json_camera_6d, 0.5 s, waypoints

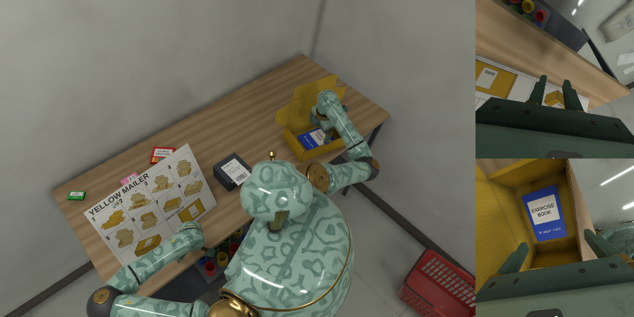R 352 -122 1503, 4 46 89, 41 80 -43, 110. L -202 323 1225, -29 42 86, -53 68 -51, 32. Base. Camera 2057, 1 -60 -80
{"right": {"position": [0.352, -0.122, 1.503], "rotation": [0.909, -0.386, 0.155, 0.413, 0.800, -0.435], "gripper": 0.110}, "left": {"position": [-0.202, 0.323, 1.225], "rotation": [0.798, 0.602, -0.027, -0.530, 0.680, -0.506], "gripper": 0.032}, "base": [0.000, 0.000, 0.000]}

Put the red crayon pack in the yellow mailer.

{"right": {"position": [0.220, -0.087, 1.437], "rotation": [0.896, -0.130, 0.425, 0.245, 0.942, -0.227], "gripper": 0.110}, "left": {"position": [-0.202, 0.323, 1.226], "rotation": [0.798, 0.602, -0.027, -0.530, 0.681, -0.505], "gripper": 0.032}, "base": [0.000, 0.000, 0.000]}
